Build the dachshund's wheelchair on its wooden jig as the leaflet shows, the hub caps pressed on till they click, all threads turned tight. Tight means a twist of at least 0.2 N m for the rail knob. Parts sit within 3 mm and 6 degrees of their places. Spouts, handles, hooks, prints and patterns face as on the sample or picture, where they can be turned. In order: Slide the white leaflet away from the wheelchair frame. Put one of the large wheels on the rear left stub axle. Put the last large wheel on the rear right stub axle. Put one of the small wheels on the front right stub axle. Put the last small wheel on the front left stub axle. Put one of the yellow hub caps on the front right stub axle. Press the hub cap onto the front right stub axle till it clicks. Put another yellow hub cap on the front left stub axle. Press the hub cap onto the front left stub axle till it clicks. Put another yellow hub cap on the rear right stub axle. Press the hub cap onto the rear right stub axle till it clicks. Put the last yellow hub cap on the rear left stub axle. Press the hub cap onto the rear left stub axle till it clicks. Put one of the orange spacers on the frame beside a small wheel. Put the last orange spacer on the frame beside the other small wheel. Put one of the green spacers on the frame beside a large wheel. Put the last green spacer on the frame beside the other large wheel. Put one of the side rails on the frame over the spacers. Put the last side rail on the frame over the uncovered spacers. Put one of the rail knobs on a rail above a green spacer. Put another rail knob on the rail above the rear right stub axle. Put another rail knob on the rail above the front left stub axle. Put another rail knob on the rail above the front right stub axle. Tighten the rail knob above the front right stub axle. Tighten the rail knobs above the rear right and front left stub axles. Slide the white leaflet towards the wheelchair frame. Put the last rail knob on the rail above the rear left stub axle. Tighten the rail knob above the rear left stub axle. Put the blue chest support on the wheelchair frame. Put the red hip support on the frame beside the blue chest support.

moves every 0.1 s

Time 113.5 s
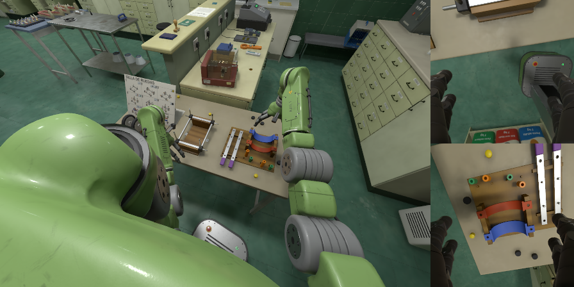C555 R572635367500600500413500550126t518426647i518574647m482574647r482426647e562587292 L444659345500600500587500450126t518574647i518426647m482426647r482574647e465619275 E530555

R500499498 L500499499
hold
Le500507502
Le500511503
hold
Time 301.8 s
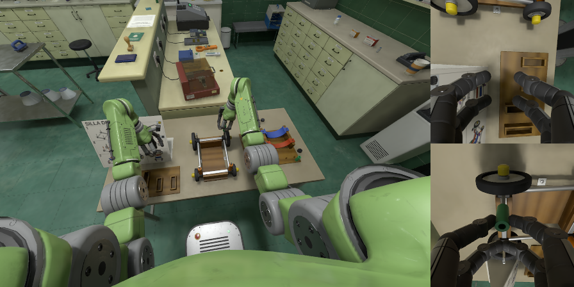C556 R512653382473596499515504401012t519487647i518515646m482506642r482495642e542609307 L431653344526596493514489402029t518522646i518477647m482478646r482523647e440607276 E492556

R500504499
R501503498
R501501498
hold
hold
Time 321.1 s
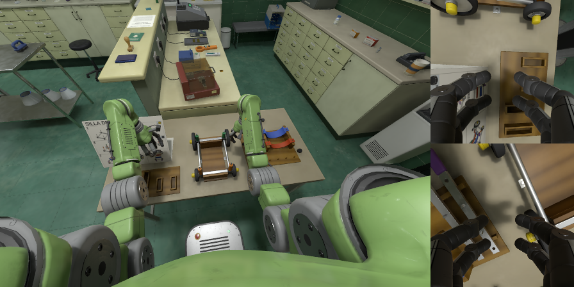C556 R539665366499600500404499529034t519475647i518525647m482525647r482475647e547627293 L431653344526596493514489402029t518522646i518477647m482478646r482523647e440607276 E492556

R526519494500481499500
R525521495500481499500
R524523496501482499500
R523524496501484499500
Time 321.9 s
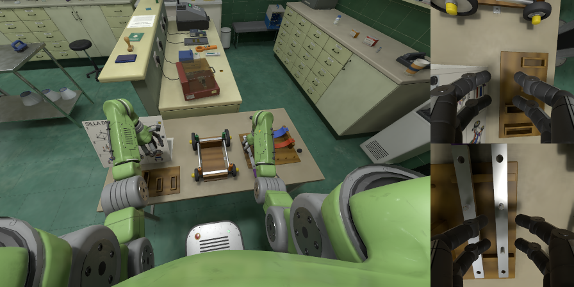C556 R556684364500600500401500486034t519475647i518525647m482525647r482475647e553633287 L431653344526596493514489402029t518522646i518477647m482478646r482523647e440607276 E492556

R501502499500500500500
Re500484499
hold
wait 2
R499499499
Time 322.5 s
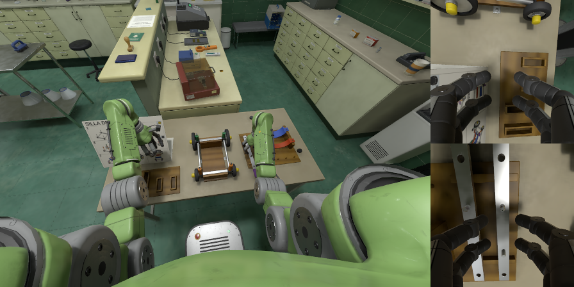C556 R557685364500600500401500486034t519475647i518525647m482525647r482475647e553634287 L431653344526596493514489402029t518522646i518477647m482478646r482523647e440607276 E492556

hold
hold
hold
R500509499
R500518499
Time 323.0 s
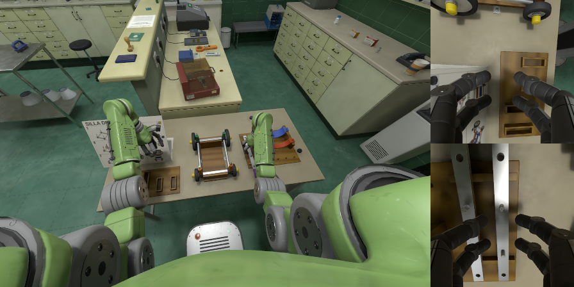C556 R557687364500600500401500485034t519475647i518525647m482525647r482475647e553634287 L431653344526596493514489402029t518522646i518477647m482478646r482523647e440607276 E492556

R500517499
R500512499
R500506498
R500501499
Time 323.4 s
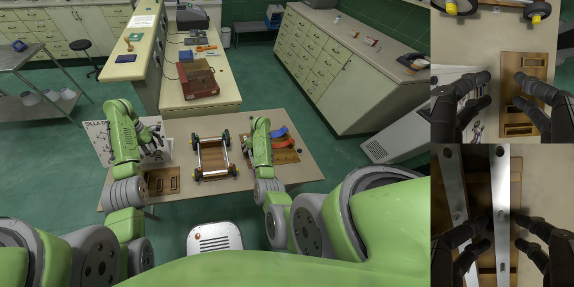C556 R556693363500600500401500486034t519475647i518525647m482525647r482475647e553635286 L431653344526596493514489402029t518522646i518477647m482478646r482523647e440607276 E492556

hold
Rt500504500i500496500m500497500r500504500
Rt500510500i500491500m500492500r500509500
Rt500512500i500488500m500488500r500511500
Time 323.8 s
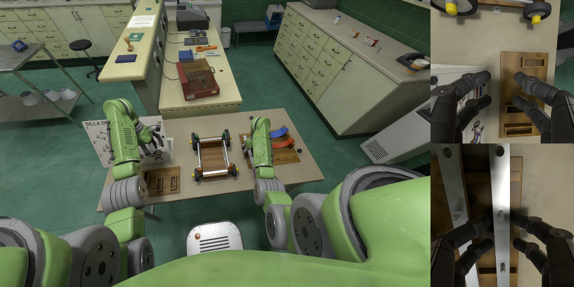C556 R556693364500600500401500486023t519481647i518520647m482521647r482481647e553635286 L431653344526596493514489402029t518522646i518477647m482478646r482523647e440607276 E492556

Rt500507497i500490497m500491497r500510497
Rt500513494i500480491m500480492r500520491
Rt500522489i500469483m500470484r500531483
Rt500524488i500468482m500468483r500532482
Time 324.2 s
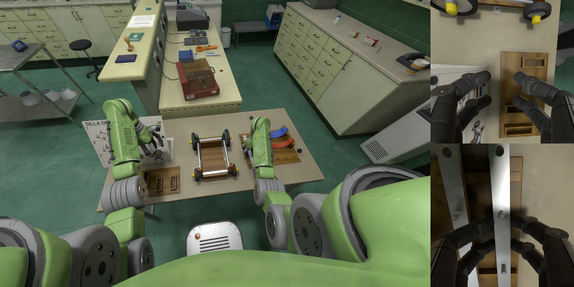C556 R556693363500600500401500486015t519485646i518516646m482516646r482485646e553635286 L431653344526596493514489402029t518522646i518477647m482478646r482523647e440607276 E492556

hold
R500499499i500468482
Rt500522489
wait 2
R500491499
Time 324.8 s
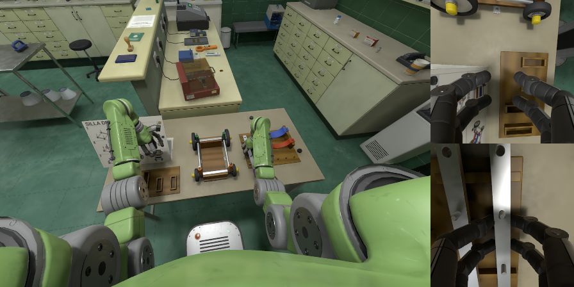C556 R556693363500600500401500486014t519485646i518516646m482516646r482485645e553635286 L431653344526596493514489402029t518522646i518477647m482478646r482523647e440607276 E492556

R498482498
R490473497
R480466496500500499500
R472461495
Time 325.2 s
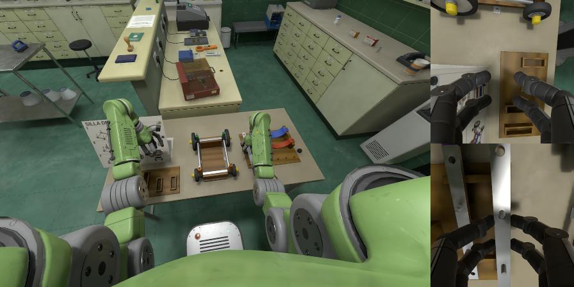C556 R552682363500600501401500486014t519485646i518516646m482516646r482485645e551633286 L431653344526596493514489402029t518522646i518477647m482478646r482523647e440607276 E492556

R467459495
R463460495
R461462495
R458467494
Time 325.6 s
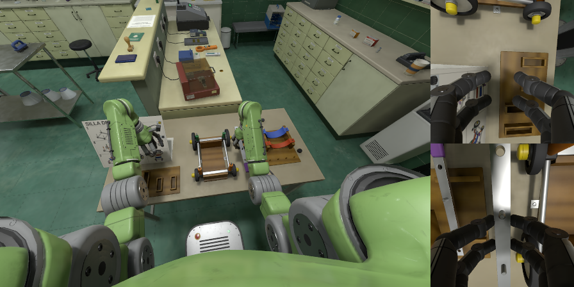C556 R537665361501600501401501486014t519485646i518516646m482516646r482485645e546628288 L431653344526596493514489402029t518522646i518477647m482478646r482523647e440607276 E492556

R455470493
R453475492
R451481491
R449487490
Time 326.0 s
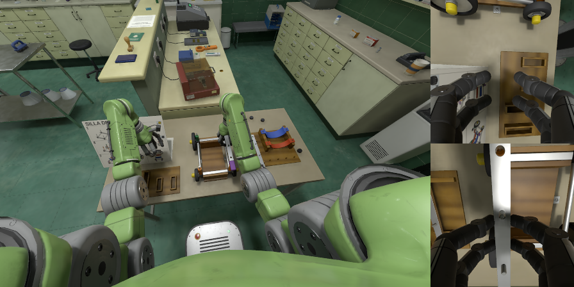C556 R516655358501600500401501486014t519485646i518516646m482516646r482485645e538620289 L431653344526596493514489402029t518522646i518477647m482478646r482523647e440607276 E492556

R449493488
R449498487
R450502487
R453506486
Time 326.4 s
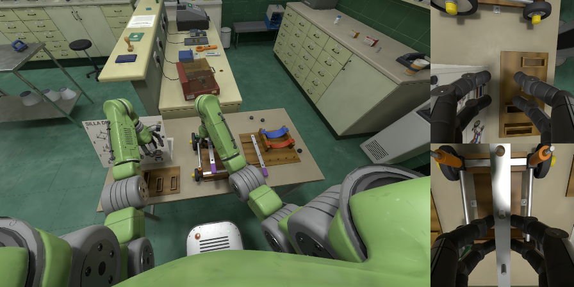C556 R494654352501600500401501486014t519485646i518516646m482516646r482485645e529619290 L431653344526596493514489402029t518522646i518477647m482478646r482523647e440607276 E492556

R460508487
R473507490
R485506494
R495503497
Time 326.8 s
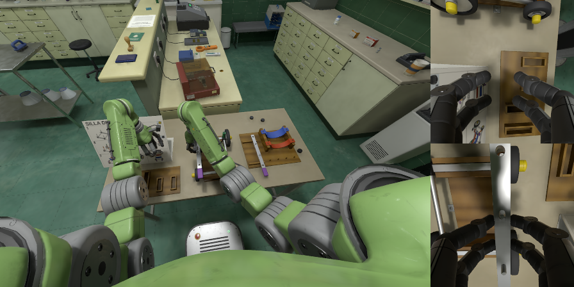C556 R480658348501600500401501486014t519485646i518516646m482516646r482485645e523622290 L432653344526596493514489402029t518522646i518477647m482478646r482523647e440607276 E492556

hold
R502499499500500501500
hold
hold
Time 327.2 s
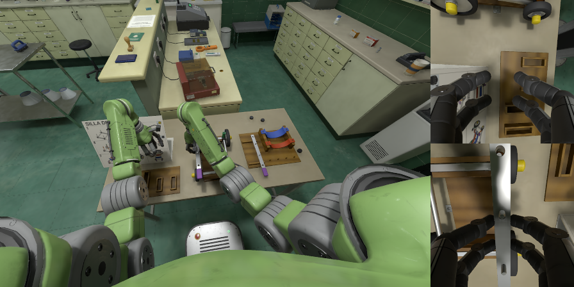C556 R480658348500600500401500486014t519485646i518516646m482516646r482485645e523622290 L431653344526596493514489402029t518522646i518477647m482478646r482523647e440607276 E492556

hold
hold
R502499499
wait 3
R501500499
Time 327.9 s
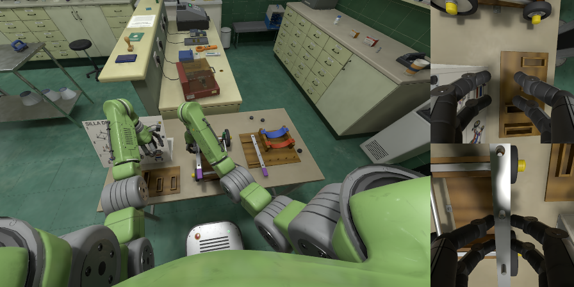C556 R480658348500600500401500486014t519485646i518516646m482516646r482485645e523622290 L431653344526596493514489402029t518522646i518477647m482478646r482523647e440607276 E492556

R502501499499500501500
R502502499
R502502499499501501500
R502502499499501501500e502498502
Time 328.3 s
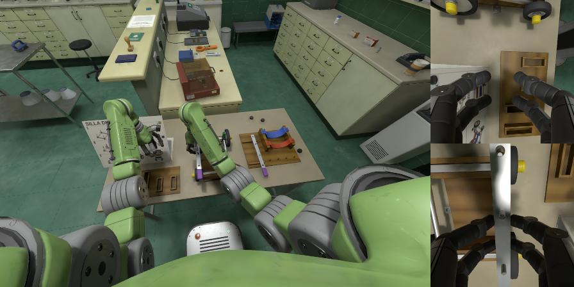C556 R480659348499600499401499486014t519485646i518516646m482516646r482485645e524623290 L432653344526596493514489402029t518522646i518477647m482478646r482523647e440607276 E492556

R502503499e501497500 Le500500501
R501504499e501499500
R501504499
R501503499
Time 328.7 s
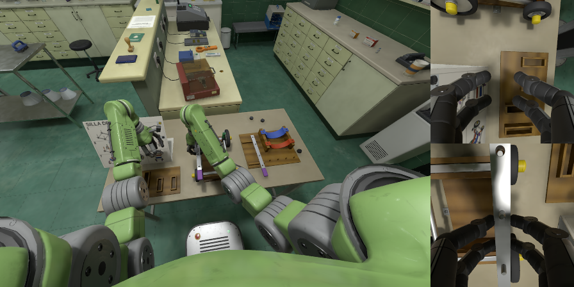C556 R481662348499600498401498486014t519485646i518516646m482516646r482485645e524624289 L431654344526596493514489402029t518522646i518477647m482478646r482523647e440608276 E492556

R501503499
R501504499
R501504499
R501504499
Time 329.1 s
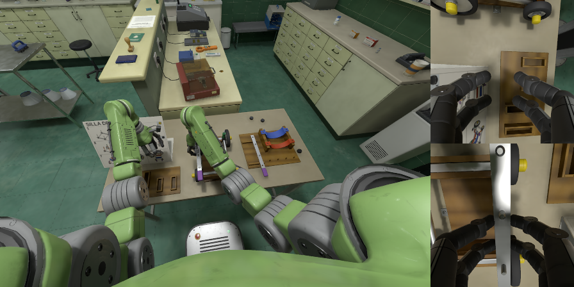C556 R481664348499600498401498486014t519485646i518516646m482516646r482485645e524625289 L432654344526596493514489402029t518522646i518477647m482478646r482523647e440608276 E492556

R501503499
R501504499
R501505499
R501503499
